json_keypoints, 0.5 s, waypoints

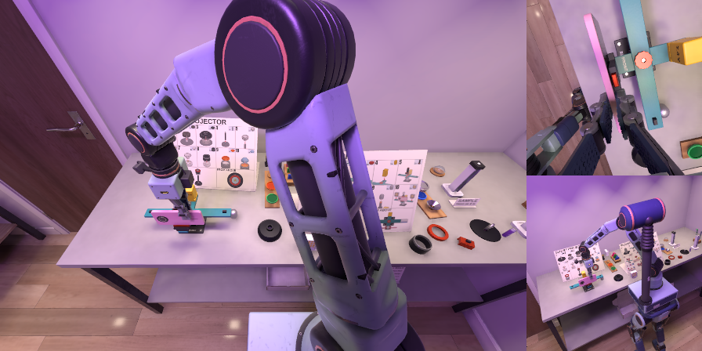R 359 367 168, 0 1 -100, 100 0 1, 8. Base. Head 0 46. Camera 1 135 695, 70 0 -72, 0 -100 0
{"arm": {"points": [358.2, 366.1, 288.2, 345.0, 366.9, 168.2, 372.6, 367.0, 168.3]}, "base": [0.0, 0.0, 0.000], "head": [0.000, 0.799]}

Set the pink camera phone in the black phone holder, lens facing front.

{"arm": {"points": [357.8, 365.8, 283.8, 348.4, 366.8, 163.8, 368.4, 366.9, 163.9]}}
